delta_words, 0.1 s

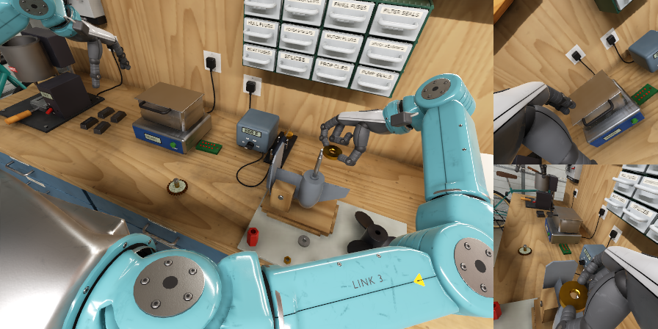R 203 376 434, -38 90 -18, -44 -1 90, 23, tips 17 21 106, 17 72 107, 6 45 63. L -342 302 648, 0 100 0, -29 0 -96, 96, tips 15 12 123, 21 -106 124, 4 -106 125. Base. Camera 643, 2 69 72, 100 -4 0

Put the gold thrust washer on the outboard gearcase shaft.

R right 15 down 4 away 37 tipright 1 close 15t501510497i501490497m500500500 L right 0 B500500500
